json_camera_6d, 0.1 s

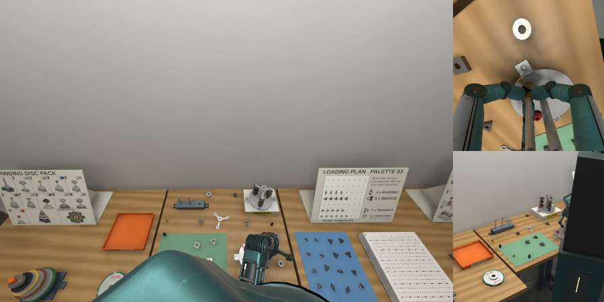R 155 451 743, -2 70 71, -86 35 -37, 12, tips 0 -14 136, 12 7 136, -12 7 136. Base. Head 50 46. Camera 1729, 0 -69 -72
{"arm": {"position": [0.155, 0.451, 0.743], "rotation": [0.508, 0.621, -0.597, -0.861, 0.347, -0.372], "gripper": 0.012, "thumb": [0.000, -0.014, 0.136], "index": [0.012, 0.007, 0.136], "middle": [-0.012, 0.007, 0.136]}, "base": [0.000, 0.000, 0.000], "head": [0.869, 0.803]}

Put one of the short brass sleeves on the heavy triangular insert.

{"arm": {"position": [0.155, 0.447, 0.738], "rotation": [0.508, 0.622, -0.596, -0.861, 0.351, -0.368], "gripper": 0.018, "thumb": [0.000, -0.019, 0.136], "index": [0.016, 0.009, 0.136], "middle": [-0.016, 0.009, 0.136]}, "base": [0.000, 0.000, 0.000], "head": [0.867, 0.803]}
